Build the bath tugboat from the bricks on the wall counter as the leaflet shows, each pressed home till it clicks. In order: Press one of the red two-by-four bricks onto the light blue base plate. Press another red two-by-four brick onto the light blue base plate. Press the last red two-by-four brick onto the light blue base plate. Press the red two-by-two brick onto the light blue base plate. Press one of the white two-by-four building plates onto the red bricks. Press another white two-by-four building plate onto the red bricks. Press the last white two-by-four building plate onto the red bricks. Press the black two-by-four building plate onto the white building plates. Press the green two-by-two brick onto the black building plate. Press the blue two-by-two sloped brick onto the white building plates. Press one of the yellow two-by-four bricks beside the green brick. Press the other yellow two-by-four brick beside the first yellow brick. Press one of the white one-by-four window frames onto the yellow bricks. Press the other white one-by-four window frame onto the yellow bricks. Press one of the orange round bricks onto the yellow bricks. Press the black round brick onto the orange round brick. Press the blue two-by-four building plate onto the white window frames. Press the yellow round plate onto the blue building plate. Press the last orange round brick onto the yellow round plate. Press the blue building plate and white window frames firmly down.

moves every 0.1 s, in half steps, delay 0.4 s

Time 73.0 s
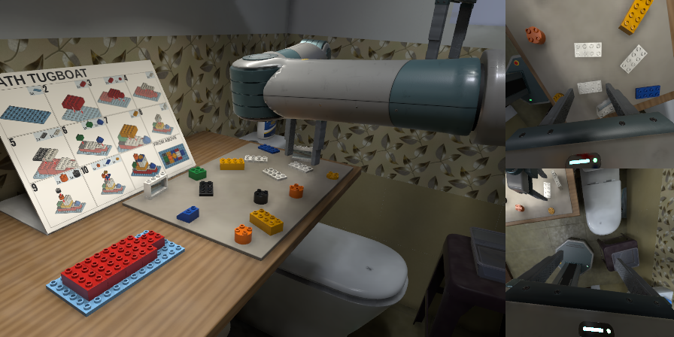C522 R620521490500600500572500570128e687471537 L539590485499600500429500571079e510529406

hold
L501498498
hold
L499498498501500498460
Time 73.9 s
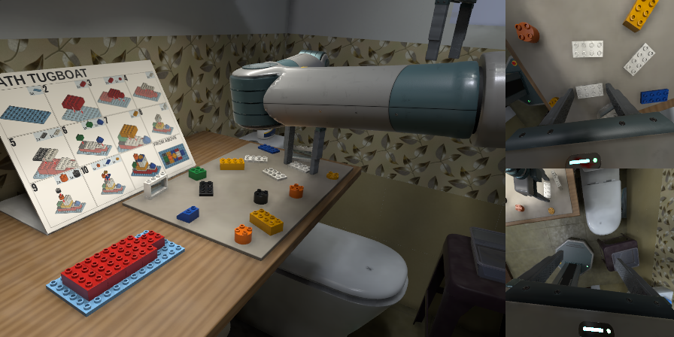C522 R620521490500600500572500570128e687471537 L539596485500600500429500571074e510533405

L491450484
L474452462500498500500
L455466434500496500500
L438480412500496500500
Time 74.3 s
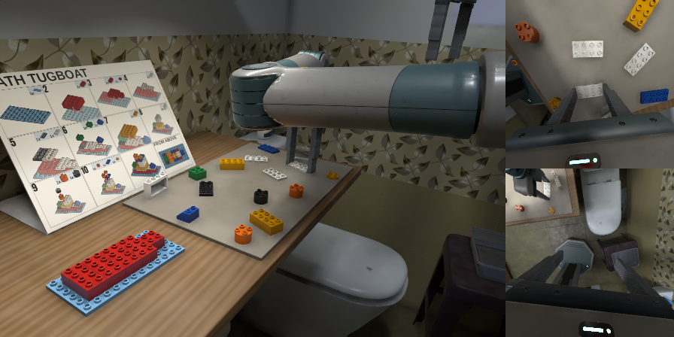C522 R620521490500600500572500570128e687471537 L539596485500600500429500571063e510533405

L428490399500494500500
L424496393e467490391
L424498393498494501500e472492387
L426496393498494501500
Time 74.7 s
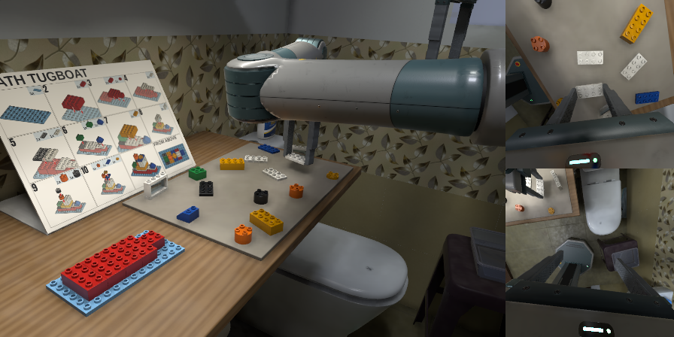C522 R620521490500600500572500570128e687471537 L535588480500600500429500570063e507528400

L426496393498494499500
L426496393499494498500
L425496395500494500500
L425496395500494500500
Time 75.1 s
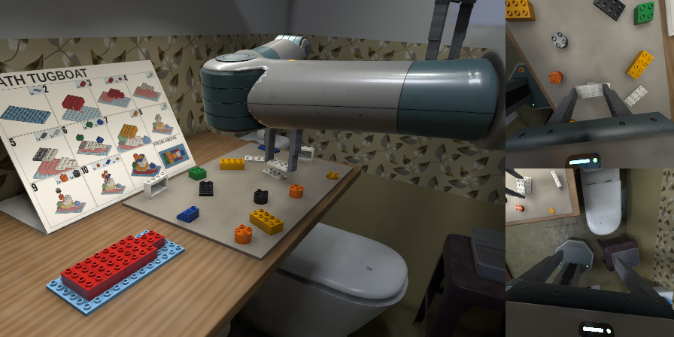C522 R620521489500600500572500570128e687471537 L522587462500600501427499568063e501527380

L427496395498494501500
L426496393498492501500
L426496393
L425494395498494501500
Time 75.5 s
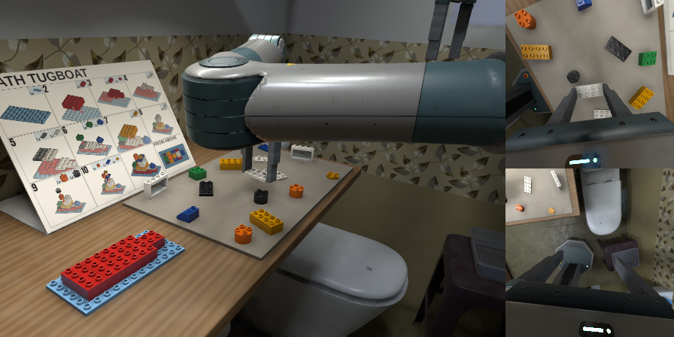C522 R620521489500600500572500570128e687471537 L509587444501600501424500565063e498527359

L425494395500494500500e518486415
L425494397501494502500
L427496395501494502500
L427496395499494502500
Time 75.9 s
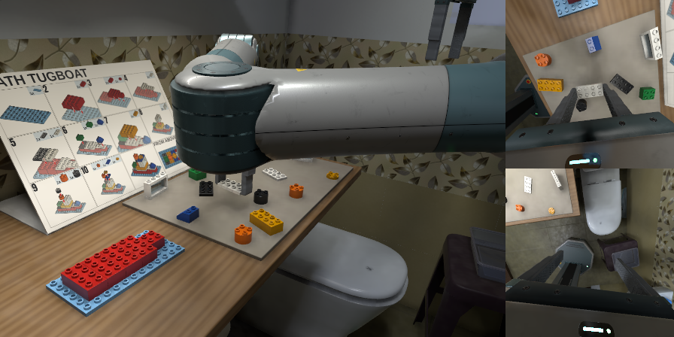C522 R620521489500600500572500570128e687471537 L495586425500600500422500562063e500526340

L427496395498494501500
L427494395498494501500
L427494395500494500500
L427494397501494502500
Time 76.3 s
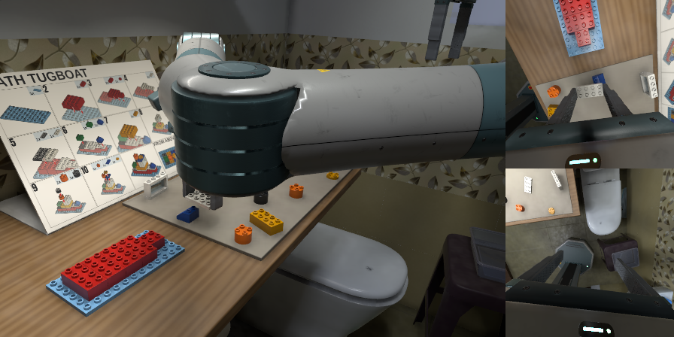C522 R620521489500600500572500570128e687471537 L482586407500600501420500559063e504524324

L433496403499494502500
L441500415499494502500
L459506439
L478516467
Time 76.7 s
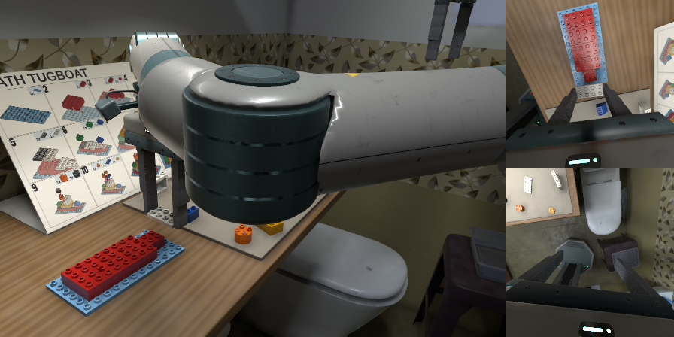C522 R620521489500600500572500570128e687471537 L468586388501600500418501557063e508523313

L492518486
hold
hold
hold
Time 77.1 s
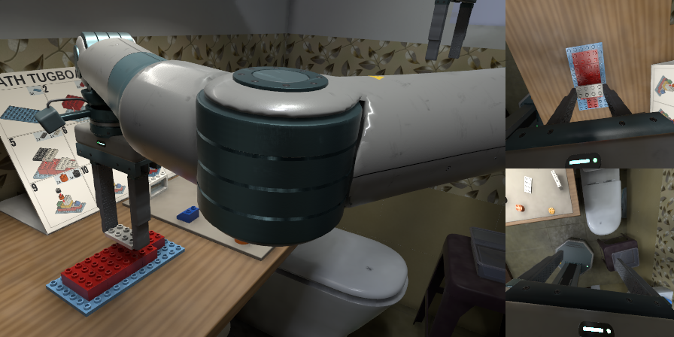C522 R620521489500600500572500570128e687471537 L457586373500600500416500554063e511523307

L504498501
hold
hold
hold
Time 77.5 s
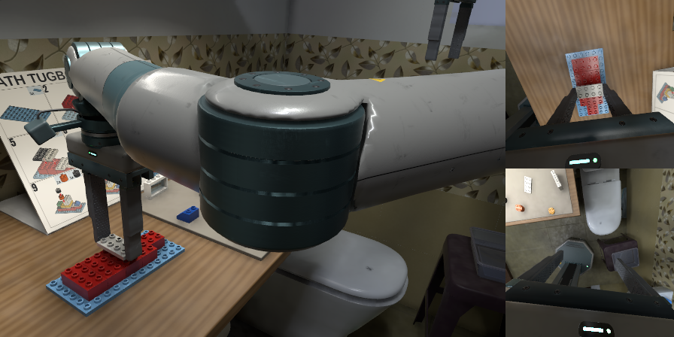C522 R620521489500600500572500570128e687471537 L456589371500600500416500554063e511523306

hold
hold
L504496501
L505496503
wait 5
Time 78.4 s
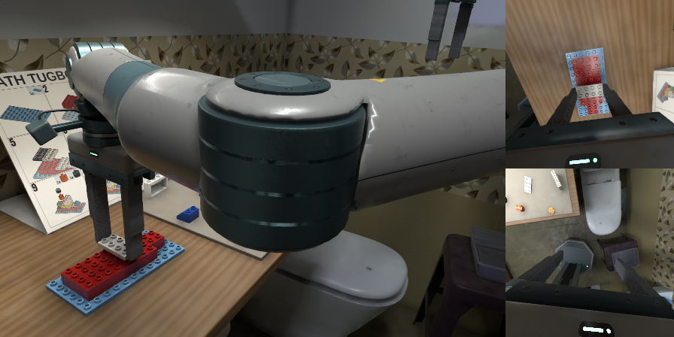C522 R620521489500600500572500570128e687471537 L456589372500600500416500553063e511523306

hold
L502502499
L501508498500498500500
L501510498
L502508499
L502506501
L504506501
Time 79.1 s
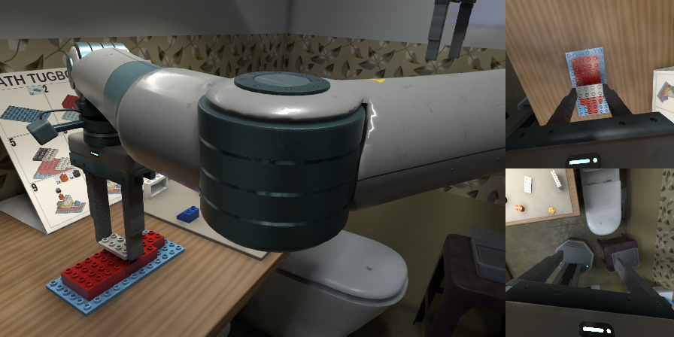C522 R620521489500600500572500570128e687471537 L456589372500600500415500553063e511523306

L504510499
L504518499
L504526499
L504532499
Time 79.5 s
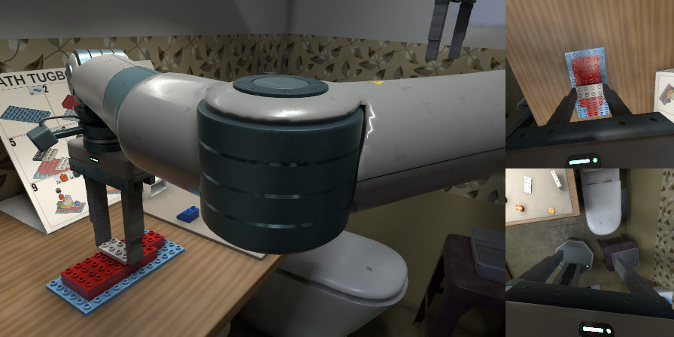C522 R620521489500600500572500570128e687471537 L456591372500600500415500553063e511524307

L504532499
hold
hold
L504524499
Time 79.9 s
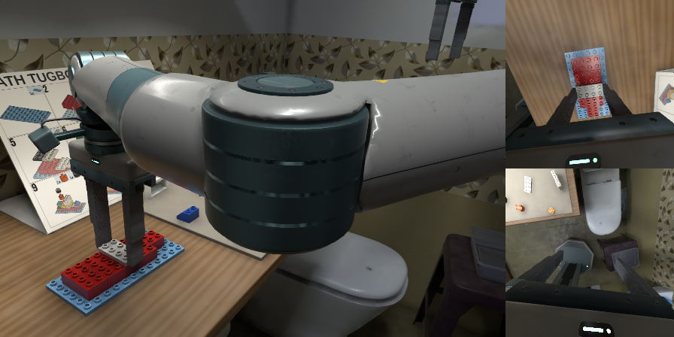C522 R620521489500600500572500570128e687471537 L456592372499600501415499553063e511524306

L504512499
L504500499
L504498499
hold
hold
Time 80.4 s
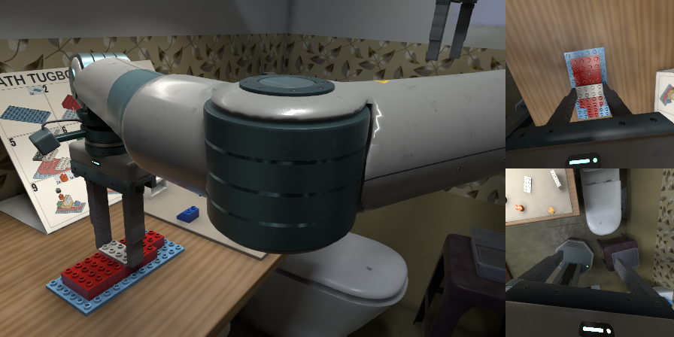C522 R620521489500600500572500570128e687472538 L456592372499600500415499553063e511524306

hold
hold
L504498499499500498511
hold
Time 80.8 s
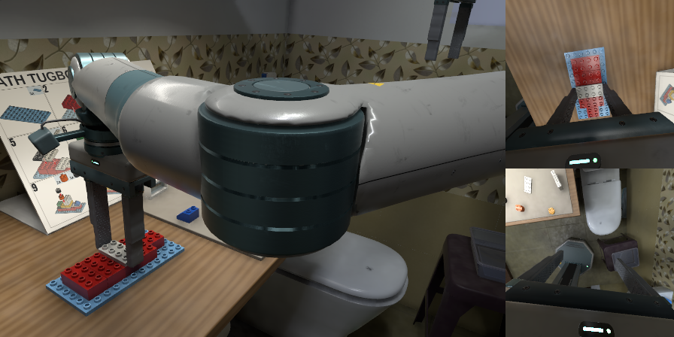C522 R620521489500600500572500570128e687472537 L456592372499600500415499553063e511524306

hold
hold
L502494501
L502482501
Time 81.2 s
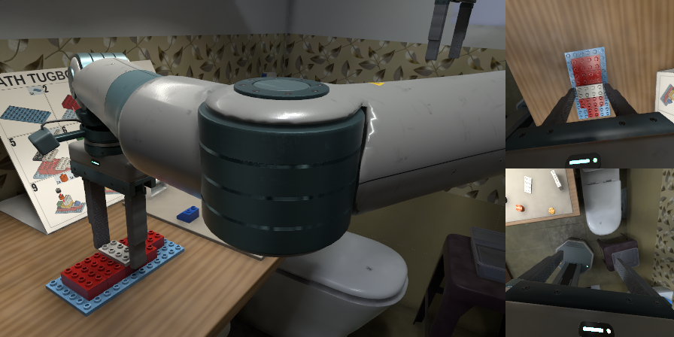C522 R620521489500600500572500570128e687471537 L456592372500600500415500553074e511524306

L503468503500502500500
L512458517500506500500e491488513
L520458540501510502497e486486523
L535472573501518502500
L547486601500524500500
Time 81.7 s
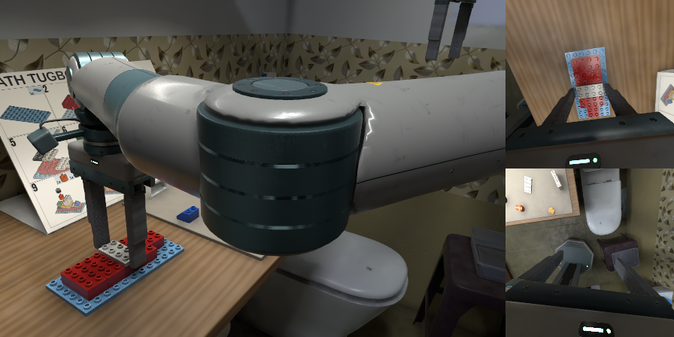C522 R620521489500600500572500570128e687471537 L456591372500600500415500553074e511524307

L556498617500528500500
L557500621500528500496
L559502620500530500500
L560500622500530500497
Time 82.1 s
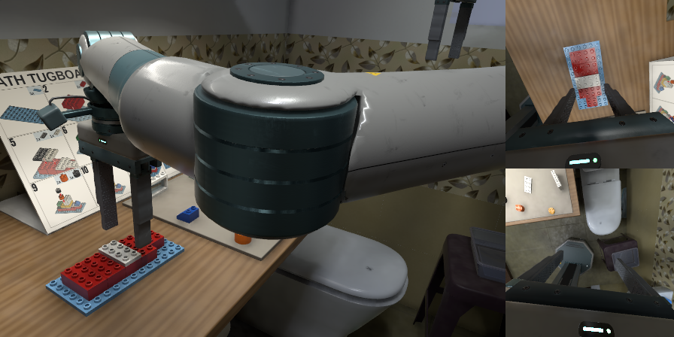C522 R620521489500600500572500570128e687472537 L459585378500600500418500557071e510522309

L558500623500530500500
L558500623500530500500
L558500623502530499500
L558500623502530499496e482500606
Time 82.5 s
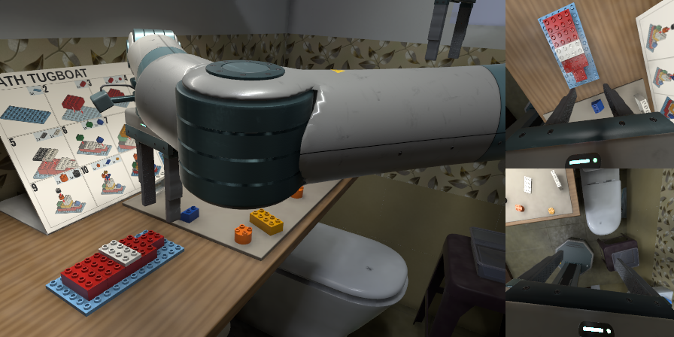C522 R620521489500600500572500570128e687471537 L468585398500600500429500571067e505523321

L558500623502528499500e486500613
L557500621500528500500
L557500621500528500500
L557502621500530500495
